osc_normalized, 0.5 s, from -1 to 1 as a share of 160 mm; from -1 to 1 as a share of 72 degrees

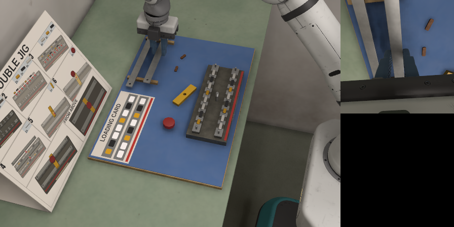R 661 -190 61, 0 0 -100, -100 -6 0, 19. Camera 269 738 991, 23 -59 -77, -94 -33 -3

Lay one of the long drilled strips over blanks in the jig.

[-0.129, 0.080, 0.036, 0.000, 0.000, 0.000, 1.00]
